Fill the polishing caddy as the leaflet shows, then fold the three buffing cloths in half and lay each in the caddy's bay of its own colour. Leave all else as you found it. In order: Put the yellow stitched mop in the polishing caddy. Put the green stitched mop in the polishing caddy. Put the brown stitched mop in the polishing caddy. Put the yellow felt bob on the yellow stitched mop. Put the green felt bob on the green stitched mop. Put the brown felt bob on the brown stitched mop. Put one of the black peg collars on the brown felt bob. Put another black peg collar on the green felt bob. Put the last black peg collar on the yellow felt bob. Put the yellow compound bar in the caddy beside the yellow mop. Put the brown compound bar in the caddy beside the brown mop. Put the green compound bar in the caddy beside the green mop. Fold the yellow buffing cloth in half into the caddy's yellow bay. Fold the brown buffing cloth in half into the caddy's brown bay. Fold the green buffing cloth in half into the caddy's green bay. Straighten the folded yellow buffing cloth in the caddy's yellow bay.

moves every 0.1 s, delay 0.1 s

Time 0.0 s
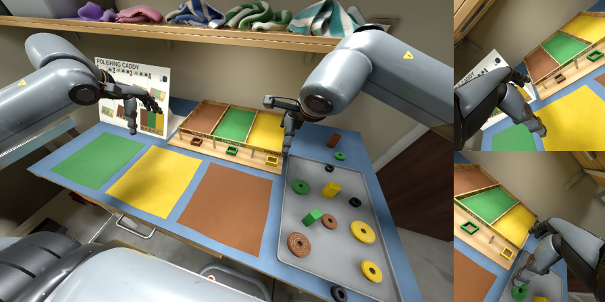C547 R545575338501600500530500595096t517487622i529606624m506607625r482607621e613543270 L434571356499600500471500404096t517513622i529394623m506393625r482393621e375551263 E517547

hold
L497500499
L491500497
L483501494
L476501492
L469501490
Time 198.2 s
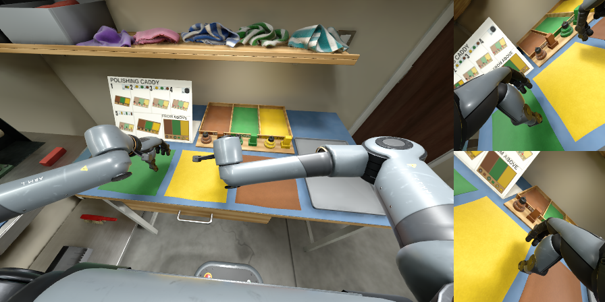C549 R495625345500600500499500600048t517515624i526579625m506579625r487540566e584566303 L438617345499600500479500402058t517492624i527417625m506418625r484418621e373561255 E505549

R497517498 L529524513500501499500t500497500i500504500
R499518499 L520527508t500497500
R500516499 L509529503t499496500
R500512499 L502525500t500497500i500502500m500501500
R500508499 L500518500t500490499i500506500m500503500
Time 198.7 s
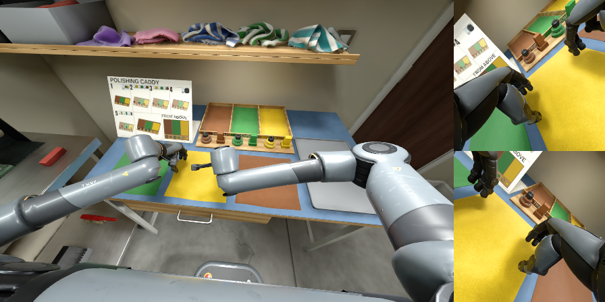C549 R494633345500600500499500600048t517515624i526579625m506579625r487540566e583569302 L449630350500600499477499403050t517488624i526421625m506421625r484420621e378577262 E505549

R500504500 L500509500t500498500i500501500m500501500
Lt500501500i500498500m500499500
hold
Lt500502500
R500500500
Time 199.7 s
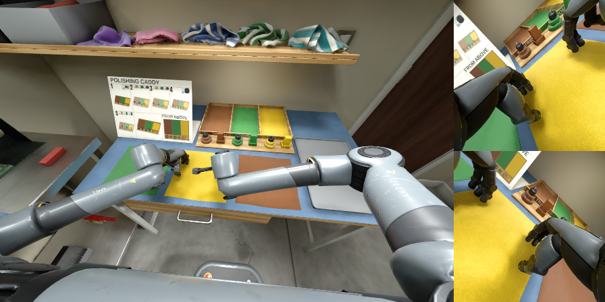C548 R494638345500600500499500600048t517515624i526579625m506579625r487540566e582572302 L449638350500600500477500403048t517485624i526421625m506421625r484420621e380581261 E505549

hold
hold
L501500500
R500501500 L501501500
R500503500 L500503500
R500504499 L500503500
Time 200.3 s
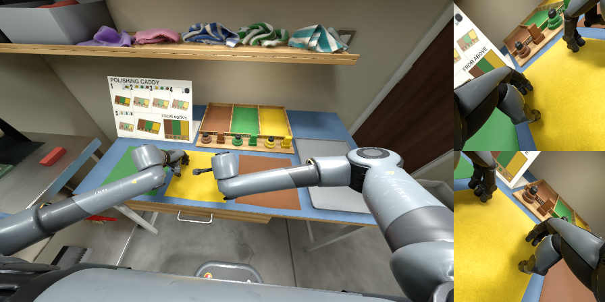C548 R494639345500600500499500600048t517515624i526579625m506579625r487540566e582573302 L449639350500600500477500403048t517485624i526421625m506421625r484420621e380582261 E505549

R500503500 L500503500
R500503500 L500503500
R500503500 L500503500
R500503500 L500503500
R500504500i500500499 L500504500
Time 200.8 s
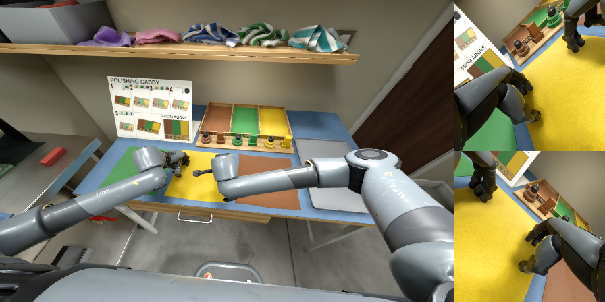C548 R494640345500600500499500600048t517515624i526579625m506579625r487540566e582573302 L449640350500600500477500403048t517485624i526421625m506421624r484420621e381582261 E505549

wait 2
R501504500
hold
Rt500502500i500498500m500498500 Lt500498500i500502500m500502501r500503500
Rt501508499i500497500m500497499r500500499 Lt500492499i500504500m500502500r501506500
Rt501516498i499493500m500493499r500500497 Lt501485498i499508499m500504499
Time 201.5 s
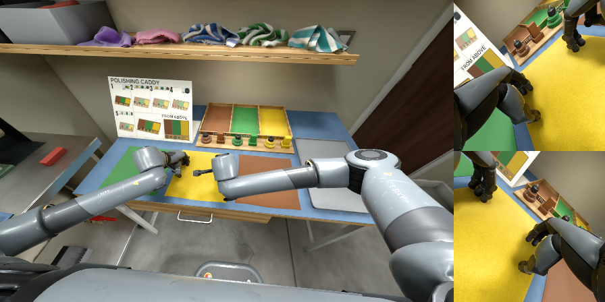C548 R494640345500600500499500600047t517515623i526577624m506579624r487540566e582574302 L449640350500600500477500403045t517484624i526423625m506422624r485423621e381583261 E505549

Rt502522496i499491499m500490498 Lt501481497i499510499m500506499r500505500
Rt502524495i499489498m500490498r500500497 Lt501484497i499509498m500506499r500504500
Rt501514497i499490499m500492499r500500497 Lt500493499i499507499m500505500r500505500
R501503498t499485503i500503501m500506502r500500503 L499504498t500500501m500503500r500505500
R500500499500500500500 L500500499500500500500t500505502i500503501r500504500
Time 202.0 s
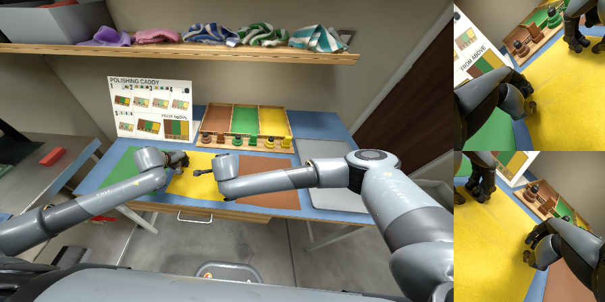C549 R494640345500600501499499600017t518535620i526571624m506568623r487540563e582574302 L449641350500600501477501403021t518467621i526431624m506427624r485431621e381583261 E505549

R500500500i501506501r500500504 Lt500503501i500502500m500504500r500503500
Rt499492501 L500500501t500501500i500502500r500503500
Rt499494501i500501500 Lt500499500i500503500m500503501r500503500
Rt499494501 Lm500502500
Rm500499500 Lt500498500m500502500r500502500
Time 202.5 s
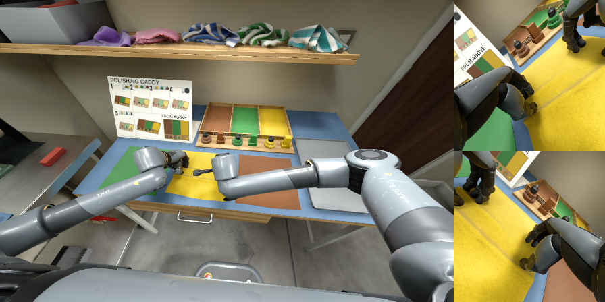C548 R494640346499600501499499600039t517520624i526576625m506575624r487540566e582574302 L450640351500600501477501403019t518468622i525434624m506432624r486436621e381583261 E505549

Ri500499500 Lt500499500r500501500
R500502499i500498500 L499502499t499503501i500499500m500500501r500498500
R500503499t500497500 Lt499507501i500498500m500499501r500495500
Rt500498500 L500503500t499507501i500497500
Rt500501500i500498500m500498500 L500503500t500507501m500499500
Rt501510498i500495499m500496499r500500499 Lt500506501m500498500
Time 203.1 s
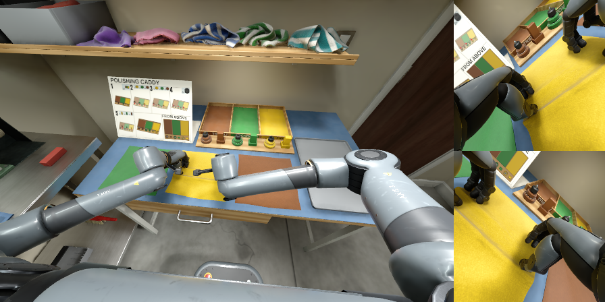C548 R494640346499600501499499600038t517520623i526574625m506574624r487540566e582574302 L450640351500600501477501403023t517472623i525432624m506433624r486432621e381583261 E505549

Rt502520496i499490498m500491498r500500497 Lt500506501
R501503500t503527493i499487497m500488496 Lt500505501i500498501r500501500
Rt502522494i499489498m500490497r500500497 Lt500503501r500504500
Rt501513496i499490498m500492498r500500497 Lt501492498i500504499m500502499
R500502500t500506498i499492498m500494499r500500497 L499504499t502482495i499509498m500505499r500504500
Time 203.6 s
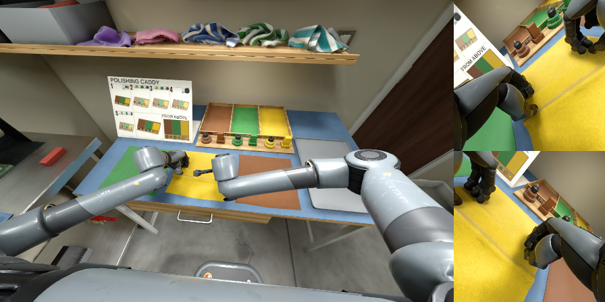C548 R494641346500600501499499600000t519547617i525561622m506560621r487540562e582574302 L450640351500600501477501403023t517472623i525432625m506431624r486434621e381583261 E505549

R500500500t498484506i500505502m500506504r500500504 L500500500t502476492i499513496m500507498
Rt499493504i500501501m500502502r500500503 Lm500506499
Rt500505499i500496499m500497499r500501500 Li499509497m500505499r500503500
Rt502517494i499492498m500491497r500500497 Lt501495499m500504500r500503500
Rt502515494i499492498m500492498r500500497 Li500506499m500504500r500503500
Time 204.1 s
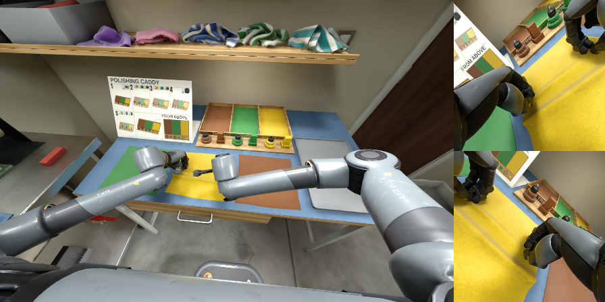C548 R494641345500600501499499600000t518544619i525558622m506558621r487541563e582574302 L450640351500600500477501403000t518451617i525442622m506439622r486438621e381583261 E505549

Rt499481505i501508503m500509504r500500504 Lt500498500i500505499m500502500r500503500
Ri501510503r500500505 Lt500499500i500505499m500502500r500503500
Ri501511503 Lt500503502i500503500m500500501r500503500
R500501501i501511502m500505501 Lt500506503i500501500m500499501
Rt500494501 Lt500507503r500502500
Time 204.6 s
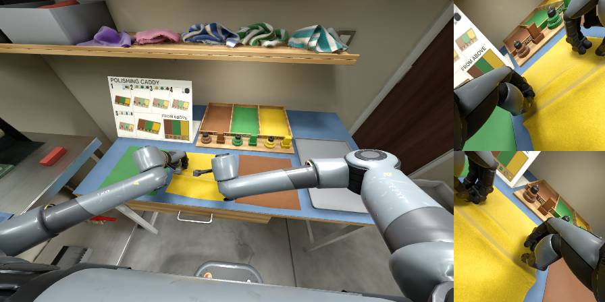C548 R494640345500600501499499600016t517531623i525563625m506564624r487540566e582574302 L450640351500600501477501403000t518453619i525442623m506442623r486442621e381583261 E505549

Ri501508501 Lt500506503i500500501m500499501r500502500
Rt500495501 Lt500505502i500499501
Lt499514503i501492502m500494501r499492500
Rt499496501i500503500 Li501492501r499492500
Rt499496501m500499500 Lr499492500
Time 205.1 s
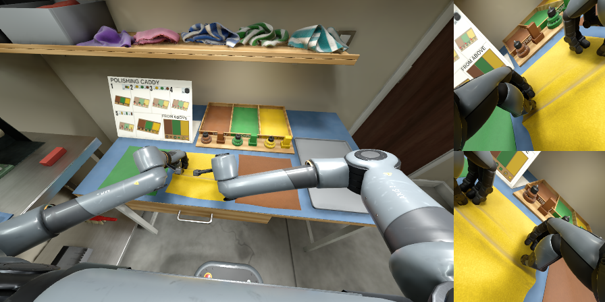C548 R494640346500600501499499600023t517529623i526569625m506566625r487540567e582574302 L450640351500600501477501403014t517467623i525437625m506437624r486438621e381583261 E505549

Ri500501500 Lt500506500m500497500
Ri500499500 Lm500499500
Ri500498500 Lt500504500r500499500
Ri500496500
R501501499t499495501i500497500m500501500 L500499500t500504500i500499500m500499500r500499500
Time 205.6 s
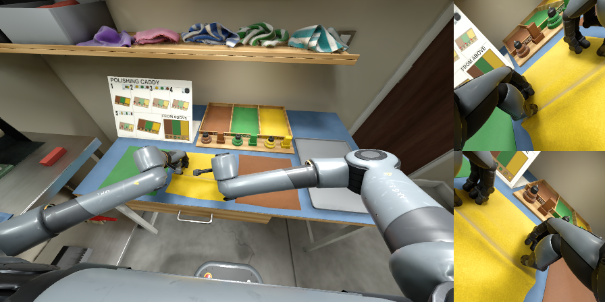C548 R494640346499600501499499600022t517528624i525568625m506565624r487540567e582574302 L450640351500600501477501403021t517472623i525434625m506435624r486434621e381583261 E505549

R501499499 L500498500r500499500
R500498499t499493500i500501500m500502500 L500496500i500498500m500498500r500498500
R500496499i500501500 L500495500t500500501
R500494499t500498499i500502499m500502500 L500495499i500498500m500498500r500498500
R500494500t501502500i500501500 L500495499
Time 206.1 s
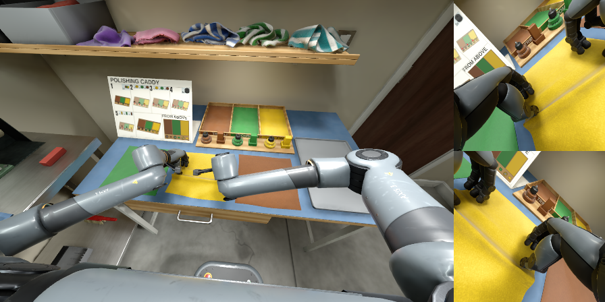C548 R494639345500600501499499600029t516522624i525568625m506567624r487540567e582573302 L450639350500600500477501403026t517475624i525432625m506433624r486432621e381582261 E505549

R500495500t501502500i500502500m500502500 L499495499t500501500i500498500m500498500r500498500
R500496500 L499495499
R500496499i500502500m500502500 L500496499t500502499i500498500m500498500r500498500
R500495499t500499500 L500496500
R500495499t500496500i500505500m500505500 L500495500t500504500i500496500m500496500r500496500
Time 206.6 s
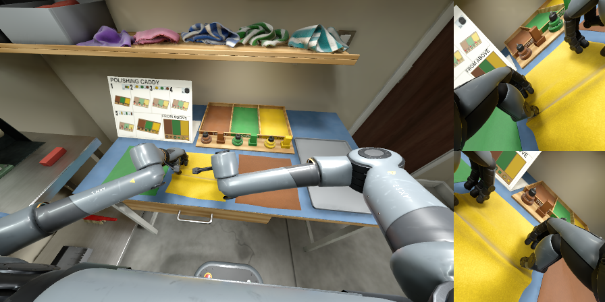C548 R494636345500600501499499600030t517523624i526570625m506570625r487540567e583572302 L449636350501600500477501403030t517476623i526430625m506430624r485430621e380581261 E505549

R501495500t500490500i501509500m500510500 L500495500t500509500i501491500m500491500r499491500
R501495500t500496500i500504500m500504500 L500495500t500505500i500496500m500495500r500495500
R500495500499501500500t500493500i501506500m500506500 L500495500t500508500i501493500m500492500r499493500
R500497500t500490500i501509500m500509500 L500496499t500511500i501490500m500490500r499490500
Rt500487500i501512500m500512500 L500498500500501500500t500512500i501488500m500488500r499488500
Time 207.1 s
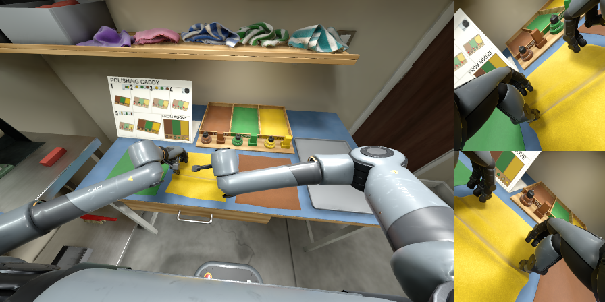C548 R494634345500600500500500600050t517513624i527580625m506580625r487540567e583571302 L449633350500600501477501403051t517487624i527419625m506419625r484419621e379579261 E505549

Rm500509500 L500500500t500509500
R500500500
hold
R500500499t500497500i500503500m500503500 L500500501t500502500i500498500m500498500r500498500
R500501498501500500500m500503500 L500501502t500502500i500498500m500498500r500498500
R500503498t500497500i500503500m500504500 L500502503501500500500t500503500i500496500m500496500r500497500
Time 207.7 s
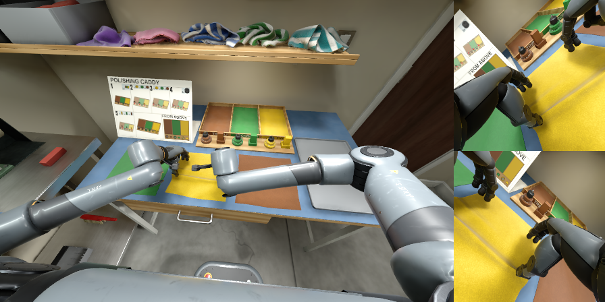C548 R494634345500600500499500600071t517503624i528590625m506590625r487540567e583572302 L449633350500600501476501403070t517497624i527410625m506410625r484410621e379579262 E505549

R500503498501500500500i500502500m500502500 L501503503
R500503499 L501503502m500498500r500498500
R500503499 L500503501
R500504500 L500504500
R500504500 L500504500
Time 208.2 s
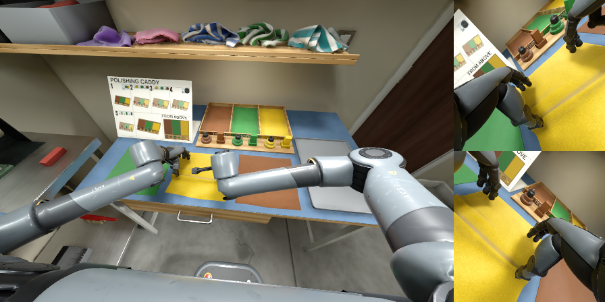C548 R494635344500600501499499600076t516500624i528593625m506593625r487540567e583573302 L449635352500600501476501403076t516499624i528407625m506407625r483407621e380581262 E505549

R500504500 L500504500
R500503500 L500504500
R500503500 L500504500
R500504500 L500504500
R500504500 L500504500
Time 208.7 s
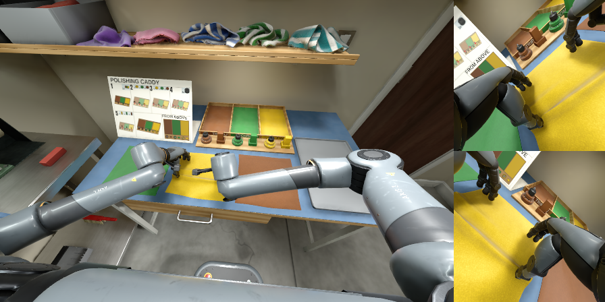C548 R494637344500600501499499600076t516500624i528593625m506593625r487540567e583574301 L449637352500600501476501403076t516499624i528407625m506407625r483407621e381582262 E505549

R500504500e499498501 L500504500
R500503499
L500501499
hold
L500500500
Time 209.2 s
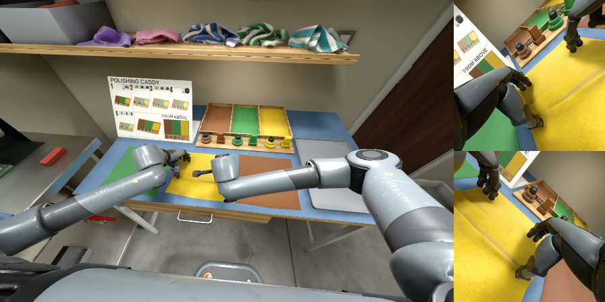C548 R494639344500600501499499600076t516500624i528593625m506593625r487540567e582573302 L449639351500600501476501403076t516499624i528407625m506407625r483407621e381583261 E505549

hold
R500500501
R500501501 L500501500
R500502500 L500502500
R500503499 L500503500
R500503500 L500503500
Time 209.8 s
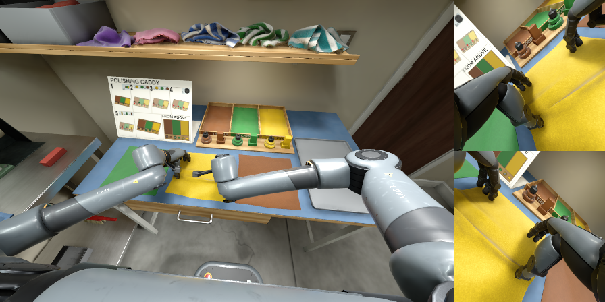C548 R494640344500600501499499600076t516500624i528593625m506593625r487540567e582574301 L449640352500600501476501403076t516499624i528407625m506407625r483407621e381583261 E505549

R500503500 L500503500
R500502500
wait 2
Rt501501500 L500501500
R500502500
Lt501500500
Rm500501500 L500502500
Rt501500500i500502500m500503500 Lt501502500i500499500m500499500r500498500
Rt501499500 Lt501502500m500498500
Rt501497500i500503500m500505500 Lt501505500i500497500m500496500r500497500
Rt501496500m500506500 Lm500495500
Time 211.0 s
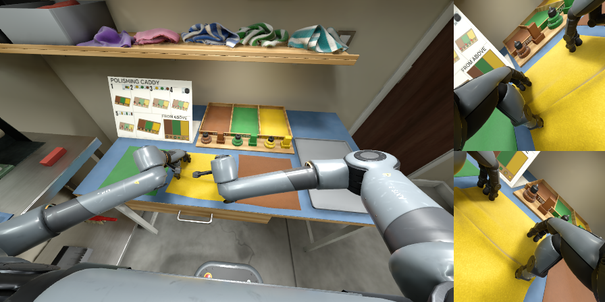C548 R494640344500600501499499600077t517500624i528594625m506593624r487540567e582574302 L449641352500600501476501403077t517500624i528406625m506407624r483406621e381583261 E505549

Rt501496500i500502500m500506500 Lt501505500
Rt501496500 Lt501504500m500496500
Rt501494499i500502500m500506500 Lt500506499i500498500m500495500r500497500
Ri500502500 Lm500495500
Rt500493499i500503500m500507500 Lt500507499i500496500m500493500r500496500
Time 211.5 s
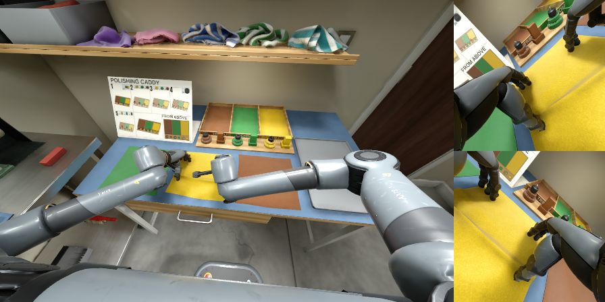C548 R494640344500600501499499600088t518494623i528598625m506599624r487540567e582574302 L449641352500600501476501403088t517506624i528402625m506401625r483402621e381584261 E505549

Rm500507500
hold
hold
R501502501t500501500i500502499m500505499 L500502501t500502499i500498500m500495500r500498500
Ri500502500
Rt499499499i500504499m500506499 Lt500503498i500497499m500493499r500496500
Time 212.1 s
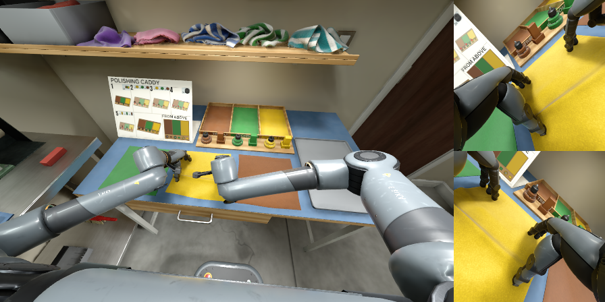C548 R494641344500600502499498600096t517490623i529601625m506605624r487540567e582574302 L449641352500600502476502403096t517511622i529398625m506397625r483399621e381584261 E505549

R500502501t499499500 Lt500501500
Rm500504500 Lt500499500
Rm500503500 Lt500498501
R500502500i500504499 Lt500498501m500498500
Rm500499501 L501502500t500497501m500499500
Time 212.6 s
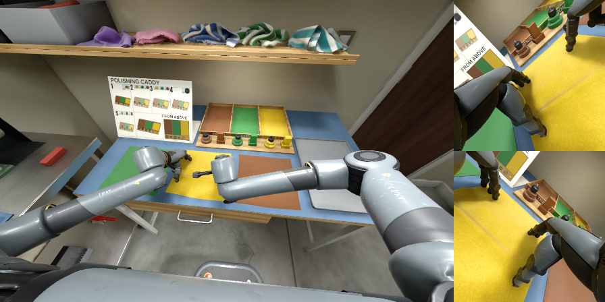C548 R494641344500600502500498600096t517489622i529601625m506609624r487540567e582575302 L449641352500600502476502403096t517513622i529396624m506392624r482395621e381584261 E505549

Rt500502501i500501500m500497501
Rt500506502i500496501m500493501r500500498 Lm500501500
Rt500508502r500500497 L500501501500500500500t500497501m500501501
Rt500507502m500493501 Lm500502501
Ri500498501m500494501r500500497 Lt500496501m500503501
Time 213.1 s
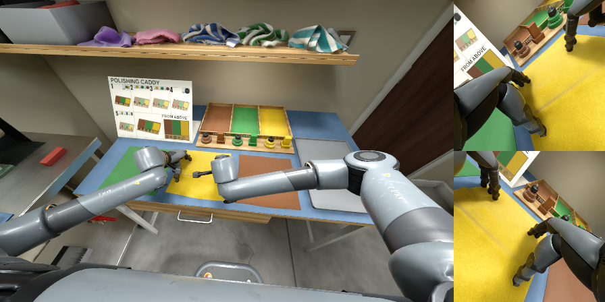C548 R494641344500600502499498600096t517491623i528600625m506607624r487540564e582575302 L449641352500600502476502403096t517512622i529396624m506392624r482395621e381584261 E505549

Rt500503501i500499500m500496501r500500497 L500502500
Rt500502501 Lm500503500
Rt500501500m500497500r500501499 Lm500504500
R501502500r500501501
Rt500501500r500500502 Lt500496501m500504501
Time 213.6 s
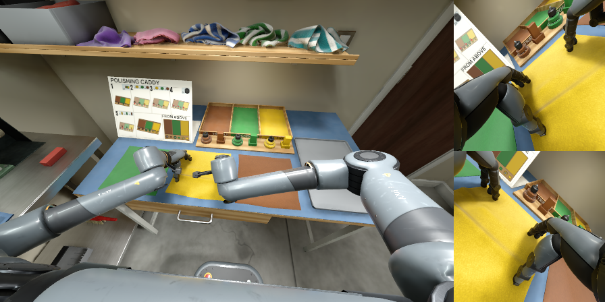C548 R494641344500600502499498600094t517491623i528599625m506605624r487541561e582574302 L449641352500600502476502403096t517512622i529396624m506393624r482395621e381584261 E505549

Lm500504501
Rr500499502 Lt501495501
Lt501495501m500505501
Ri500501499
Rr500500501
L500501500
hold
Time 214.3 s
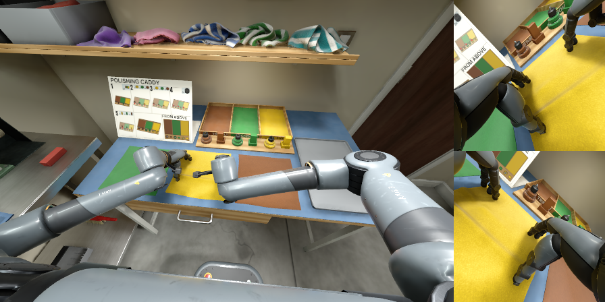C548 R494641344500600502499498600095t517491623i528600624m506605624r487540565e582574301 L449641352500600502476502403096t517508623i529396624m506395625r482395621e381584261 E505549

R500503500i500499500 L500502500m500504501
Lt500498500
R500502499r500500501
hold
hold
Lm500503500
hold
hold
Lm500502500
hold
hold
hold
L500502500m500502501
hold
Lt501499500
hold
hold
Lm500501500
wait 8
Lt500499500
Ri500501500
R500501499t500499500i500504500m500500501 Lt500501500i500498500m500498501r500498500
Rt500497500i500505500m500502501r500500501
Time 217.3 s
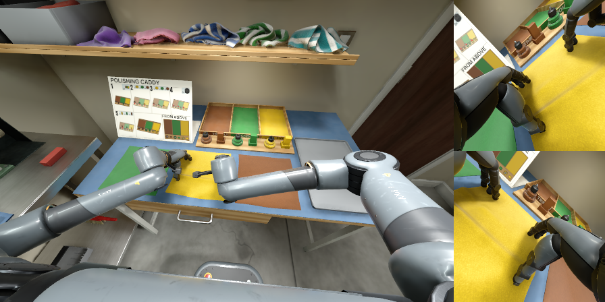C548 R494641345500600502500498600094t517491623i528599624m506605624r487540566e582574302 L449641352500600502476502403095t518507622i529396624m506395624r482395621e381584261 E505549

R500501500t500496499i501505499m500502500
Rt500495499i500503499m500502500 L500502500m500497500
hold
Rt500499500m500502500 Lm500497500
Lm500496499
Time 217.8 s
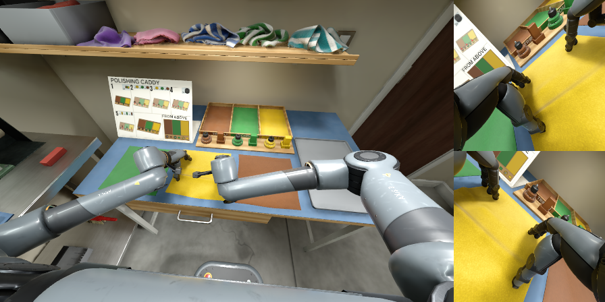C548 R494641344500600502499498600096t517486621i529603625m506606625r487540567e582575302 L449641352500600502476502403095t518507622i529396624m506395625r482393621e381584261 E505549

hold
Rm500503500 Lm500496499
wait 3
Rm500502499
R500502501
hold
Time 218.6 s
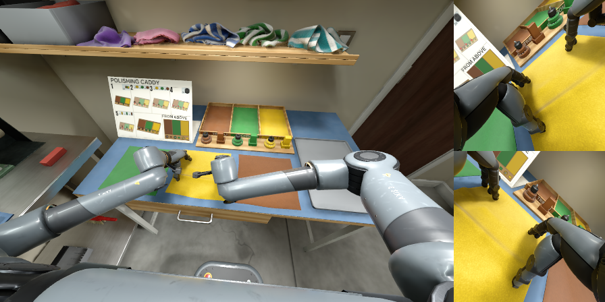C548 R494641344500600502500498600096t517487622i529603625m506607624r487540567e582575302 L449641352500600502476502403096t517508622i529396624m506392625r482393621e381584261 E505549

hold
R500502500
Lm500499500
hold
hold
Rm500501501 L500502500
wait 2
Lt501501500
hold
Lm500500499
Lm500500499
Lm500501500
Lt501500500
L500502500
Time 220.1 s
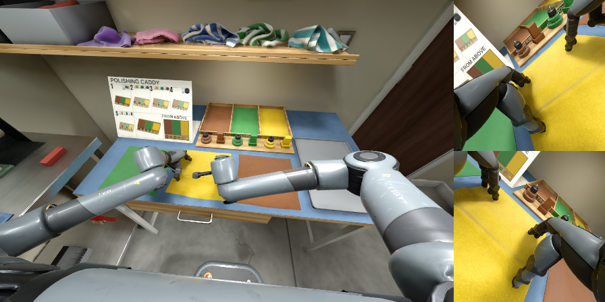C548 R494641344500600502500498600096t517487622i529603625m506608624r487540567e582575302 L449641352500600502476502403096t518508622i529396624m506393624r482393621e381584261 E505549

Rm500501499
hold
Lm500501501
L500503500
Lt501501500
Rm500500501 L500502500
hold
Lt501500500
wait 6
Lt500500501
Lt500501500
Rt500501500 Lt500501500
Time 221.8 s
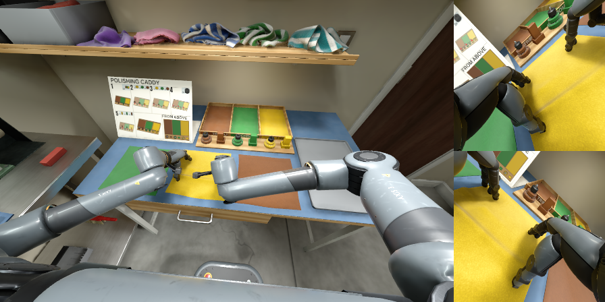C548 R494641344500600502500498600096t517487622i529603624m506607625r487540567e582575302 L449641352500600502476502403096t518507623i529396624m506393625r482393621e381584261 E505549

Lt500501499
hold
Rm500499500
L500502500t500499500
Rt500500499 Lm500501500
hold
Rt500501499
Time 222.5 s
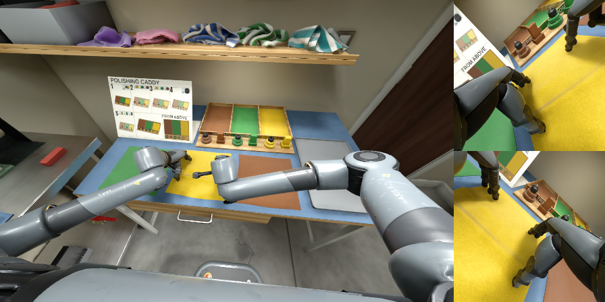C548 R494641344500600502500498600096t517488621i529603624m506607624r487540567e582575302 L449641352500600502476502403096t518508622i529396624m506393625r482393621e381584261 E505549

Rt500500501
Lm500501500
hold
hold
Rt500499500
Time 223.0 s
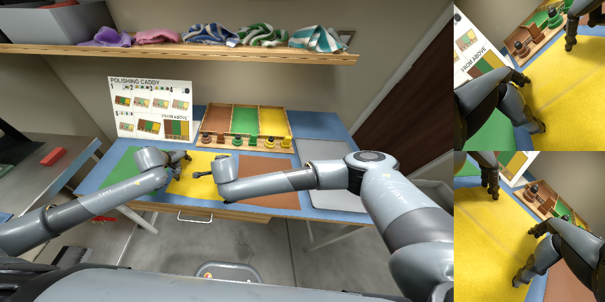C548 R494641344500600502500498600096t517488622i529603624m506607624r487540567e582575302 L449641352500600502476502403096t517508622i529396624m506393624r482393621e381584261 E505549

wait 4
Rt500499500
Rm500500501
hold
Rt500499500 Lt501499501m500501501
hold
Rt500501500
Lt501500500
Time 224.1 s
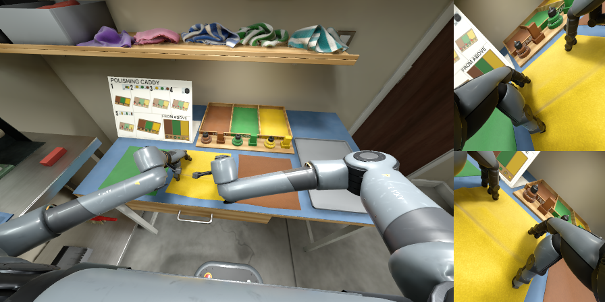C548 R494641344500600502500498600096t517487622i529604624m506607625r487540567e582575302 L449641352500600502476502403096t518507623i529396624m506393625r482393621e381584261 E505549

Lt501501499
hold
hold
Lt500499500
Rm500500499 Lt500499501
